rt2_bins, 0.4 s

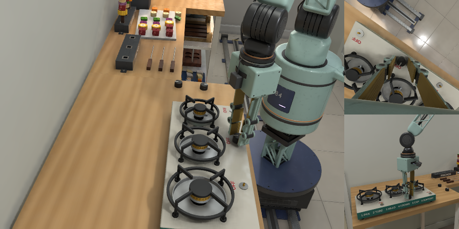R 708 228 93, 0 0 -100, 27 96 0, 42. Base. Camera 1414 718 743, -54 -61 -59, -78 62 7

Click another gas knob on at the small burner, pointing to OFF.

0 128 127 142 128 128 128 194 128 128 128
